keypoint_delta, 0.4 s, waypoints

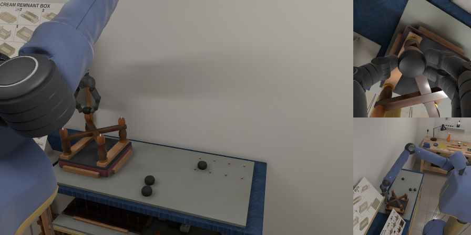R -442 569 1345, 0 100 0, 99 0 11, 37, tips 0 -32 176, 15 26 177, -15 28 178. Base. Camera 801, 0 41 91, 100 -1 0

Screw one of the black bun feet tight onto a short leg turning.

R499500500517500513486500488t500516495i500491497m500490497 B500500500
